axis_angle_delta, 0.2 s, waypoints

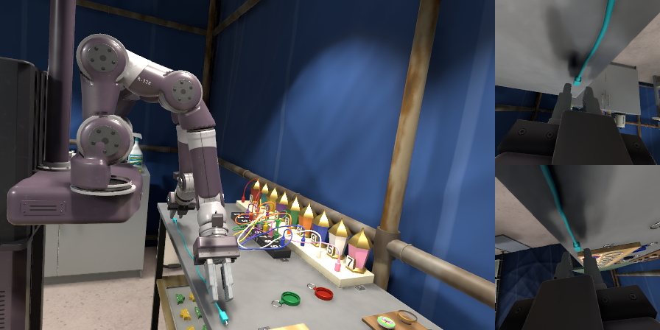R 299 -355 869, -2 -71 -71, 100 -2 0, 22. L 299 193 870, -2 71 -71, -100 -2 0, 22. Base. Camera 81 -902 1223, 40 91 -12, 91 -39 12

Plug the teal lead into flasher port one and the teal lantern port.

right position: -0.1 -1.7 -1.8; rotation: 0.02 0.08 1.00 1.7
left position: 0.0 1.5 -1.8; rotation: 0.02 0.04 -1.00 1.5
base: 0.1 0.0 0.0
